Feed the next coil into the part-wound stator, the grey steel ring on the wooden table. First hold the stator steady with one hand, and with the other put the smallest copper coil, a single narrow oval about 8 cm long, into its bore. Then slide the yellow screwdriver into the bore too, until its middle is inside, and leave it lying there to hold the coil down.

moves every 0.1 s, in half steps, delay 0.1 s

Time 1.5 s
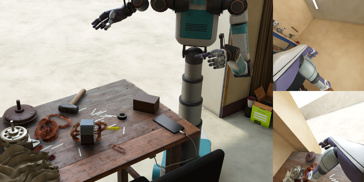C529 R458665705437554444441513580093t515490622i521603619m504605623r487605619l472601598e478588767 L574678644406502467469533589093t515510622i521397619m504395623r487394619l472399598e645737737

hold
Rt500498500i500502499
Rt500491498i500510495m500506497r500503499
Rt499482493i500523486m500511493r500507496l499506496
Rt500478487i500523483m500518488r500519487l498513490
Rt501481485i500517484m500518486r500521485l497519482
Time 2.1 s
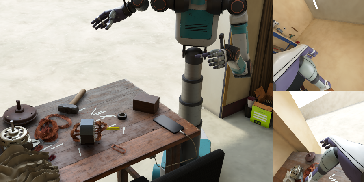C529 R458665705437554444441513580093t514478619i521619611m504613619r487610617l471604597e478588767 L574678644406502467469533589093t515510622i521397619m504395623r487394619l472399598e645737737

Rt499490490m500512490r500517487l497517482
Rt500496494m500510491r500507493
Rr500505494
hold
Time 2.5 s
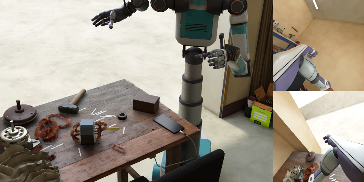C529 R458665705437554444441513580093t514463606i521631599m504630605r487629603l468623578e478588767 L574678644406502467469533589093t515510622i521397619m504395623r487394619l472399598e645737737

Lm500501500
Li498500500m500515501r500508502l500502501
Li496500500m500539494r500536501l501519507
Li495500500m501558477r501558485l504543503
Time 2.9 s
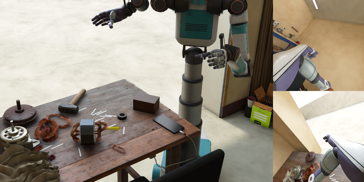C529 R458665705437554444441513580093t515463605i521631599m504632603r487632599l468624577e478588767 L574678644406502467469533589091t515510622i519397619m504411624r487405622l472403601e645737737

Lm502552466r503562465l509561482
Lm502531470r504540462l509549468
Li499500500r503517471l507527470
Lm501503493l503508483
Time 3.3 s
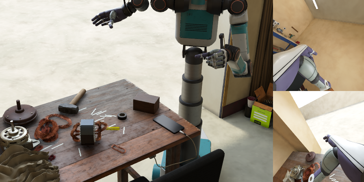C529 R458665705437554444441513580093t515463605i521631599m504632603r487632599l468624577e478588767 L574678644406502467469533589065t515510622i516397619m506463590r491467585l480465578e645737737

hold
Lr500501497
R498500501499502498500 Ll501500499
R497502504495502496500 Ll501500499
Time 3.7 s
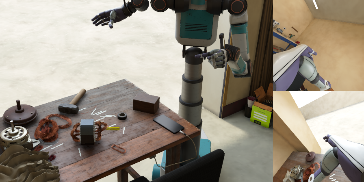C529 R458665705437554444441514580093t515463605i521631599m504632603r487632599l468624577e478588767 L574678644406502467469533589065t515510622i516397619m506463587r491468579l481468572e645737737

R496504505493504492500
R494504506492506490500
R492506507491508487500 L501498502
R492510507487510484500
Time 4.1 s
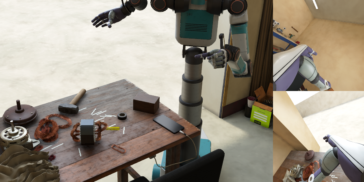C529 R457666706438555444446523581093t515463605i521631599m504632603r487632599l468624577e475591771 L574678644406502467469533589065t515510622i516397619m506463587r491469579l482468571e645737737

R492512507485510481500
R491514505484512479500e482518533
R493516504482512476500
R496518500478512473500
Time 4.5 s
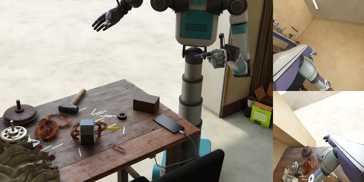C529 R455669707442557442457538582093t515463605i521631599m504632603r487632599l468624577e472594776 L574678644406502467469533589065t515510622i516397619m506463587r491469579l482468571e645737737

R497520499476514470500
R502522495476514465500
R507524487473512463500
R514524479471512459500
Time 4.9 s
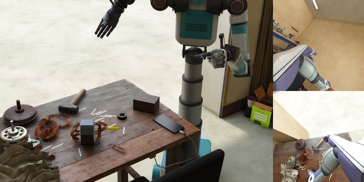C529 R456674706450560437477561576093t515463605i521631599m504632603r487632599l468624577e466603785 L574678644406502467469533589065t515510622i516397619m506463587r491469579l482468571e645737737

R521522472470512453500
R528522464468512447500
R539518454467510440500
R552508444465510432500
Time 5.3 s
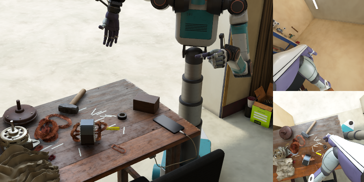C529 R461679698466559427512580559093t515463605i521631599m504632603r487632599l468624577e459617792 L574678644406502467469533589065t515510622i516397619m506463587r491469579l482468571e645737737

R559492438465508428500
R557476434467508427500
R550460436467508427500
R537446439466510430500
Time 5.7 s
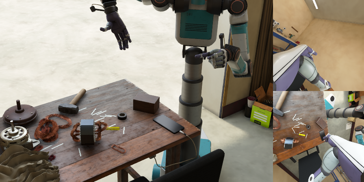C529 R476674682494548412564569533093t515463605i521631599m504632603r487632599l468624577e453635793 L574678644406502467469533589065t515510622i516397619m506463587r491469579l482468571e645737737

R524434439468514433500
R508426439468518433500
R489422438468522433500
R470418441469526435500
